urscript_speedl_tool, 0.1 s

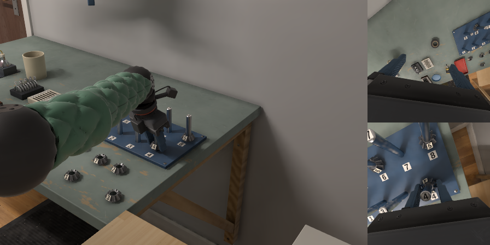R -60 593 949, 22 95 22, 70 0 -71, 39. L -296 281 1335, 0 100 0, 23 0 -97, 110. Camera 625, 1 48 88, 100 -3 0

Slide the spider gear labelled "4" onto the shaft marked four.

speedl(in_tool([-0.005, -0.001, 0.020, 0.00, 0.00, 0.00]), a=5) # right
rq_move(255) # right
speedl(in_tool([0.000, 0.000, 0.000, 0.00, 0.00, 0.00]), a=5) # left
rq_move(0) # left
